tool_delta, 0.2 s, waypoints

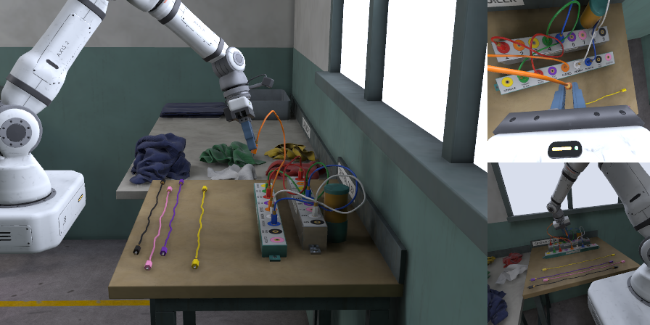R 24 370 1489, 28 91 -31, -14 -28 -95, 13. Camera 1420, 0 27 96, 100 0 0

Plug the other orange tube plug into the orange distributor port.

R555457502510509518487
